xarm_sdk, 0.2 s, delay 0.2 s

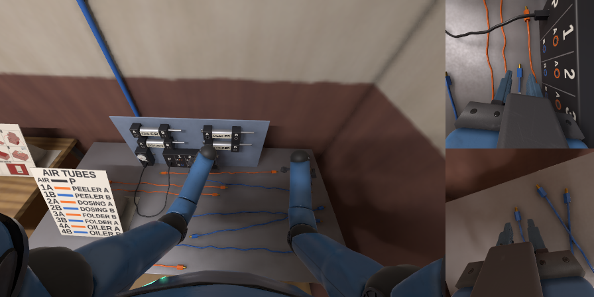R 527 -404 849, -6 -47 -88, -99 12 1, 31. L 571 189 850, 10 46 -88, 97 -23 -1, 31. Base. Camera 107 3 1638, 62 3 -78, 4 -100 0
right.set_servo_cartesian([526.5, -404.5, 848.5, 179.5, -28.1, -96.8])
right.set_gripper_position(284)
left.set_servo_cartesian([570.9, 189.3, 850.0, -179.7, -28.3, 76.7])
left.set_gripper_position(284)
base.move(0.0, 0.0, 0.0)

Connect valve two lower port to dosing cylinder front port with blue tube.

right.set_servo_cartesian([533.0, -412.9, 830.1, 180.1, -28.0, -99.6])
left.set_servo_cartesian([577.7, 188.7, 827.1, -180.3, -27.9, 78.5])
base.move(0.1, 0.1, 0.0)
